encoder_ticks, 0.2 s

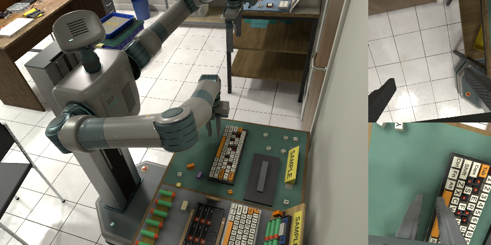R joints 107 1 -106 106 -78 71 2, 464 106 68, 1 0 -100, 99 15 1, 26. L joints 124 78 -95 109 107 -114 35, 442 505 269, 0 0 -100, 0 -100 0, 128. Torso joints 602. Base. Camera 768 -665 972, -35 62 -70, 92 38 -13
3260,2062,845,3254,1155,2860,2073,26,3459,2934,970,3293,3265,749,2446,128,602,0,0,2048

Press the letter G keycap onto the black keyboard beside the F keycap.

3262,1969,877,3268,1139,2871,1972,26,3458,2933,970,3293,3265,750,2446,128,602,0,0,2048
